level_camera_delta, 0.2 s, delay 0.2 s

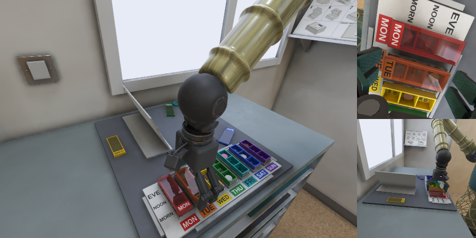R 45 359 274, -1 100 0, -54 -1 84, 112. Base. Camera 398, 2 53 85, 100 -4 0

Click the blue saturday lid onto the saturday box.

R500482500500500500500 B500500500
